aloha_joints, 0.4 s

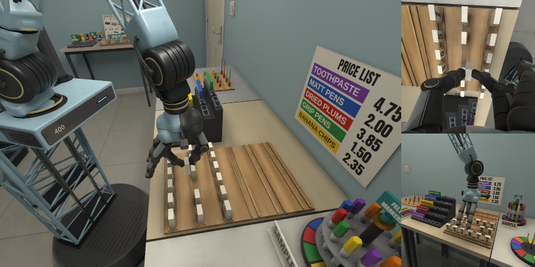R joints -16 25 -24 125 22 31 131, 586 -34 121, 5 2 -100, -91 -41 -5, 9, tips 0 -17 175, 30 107 169, 0 15 178, -30 108 170. Torso joints 546. Base. Camera 748 -404 525, -23 76 -61, 96 27 -3
[-0.275, 0.435, -0.412, 2.185, 0.387, 0.542, 2.285, 0.06, 0.000, -0.017, 0.175, 0.030, 0.107, 0.169, 0.000, 0.015, 0.178, -0.030, 0.108, 0.170, 0.546, 0.000, 0.000, 0.000]

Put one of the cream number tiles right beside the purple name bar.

[-0.444, 0.324, -0.435, 2.330, 0.306, 0.505, 2.479, 0.00, 0.000, -0.008, 0.172, 0.030, 0.096, 0.176, 0.000, 0.000, 0.172, -0.030, 0.100, 0.174, 0.545, 0.000, 0.000, 0.000]
